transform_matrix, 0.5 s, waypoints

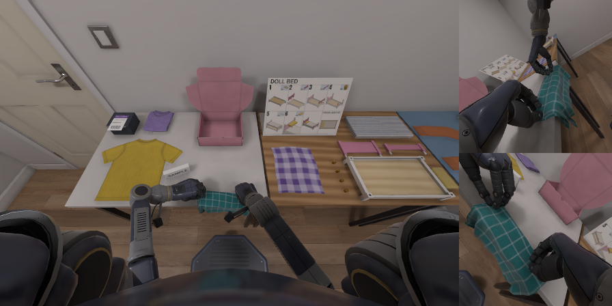R 322 -50 795, 0 0 -100, 94 33 0, 2, tips 16 39 123, 21 56 125, 4 57 125, -13 53 121, -28 54 109. L 335 128 799, 14 -39 -91, -30 86 -42, 5, tips 16 -37 125, 21 -57 125, 4 -57 125, -12 -58 122, -28 -60 110. Base. Head 0 56. Camera 102 0 1486, 56 0 -83, 0 -100 0
right matrix: -0.334 0.942 0.001 0.322 0.942 0.334 0.003 -0.050 0.002 0.002 -1.000 0.795; gripper: 0.002; thumb: 0.016 0.039 0.123; index: 0.021 0.056 0.125; middle: 0.004 0.057 0.125; ring: -0.013 0.053 0.121; little: -0.028 0.054 0.109
left matrix: -0.943 -0.300 0.142 0.335 -0.332 0.857 -0.393 0.128 -0.004 -0.418 -0.908 0.799; gripper: 0.005; thumb: 0.016 -0.037 0.125; index: 0.021 -0.057 0.125; middle: 0.004 -0.057 0.125; ring: -0.012 -0.058 0.122; little: -0.028 -0.060 0.110
base: 0.000 0.000 0.000
head: 0.000 0.978

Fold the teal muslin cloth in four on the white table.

right matrix: -0.339 0.941 -0.001 0.330 0.941 0.339 -0.002 -0.053 -0.002 -0.002 -1.000 0.792; gripper: 0.004; thumb: 0.015 0.037 0.124; ring: -0.013 0.052 0.121
left matrix: -0.941 -0.307 0.144 0.341 -0.340 0.855 -0.393 0.127 -0.002 -0.418 -0.908 0.798; gripper: 0.011; thumb: 0.015 -0.030 0.125; index: 0.021 -0.057 0.126; middle: 0.004 -0.057 0.126
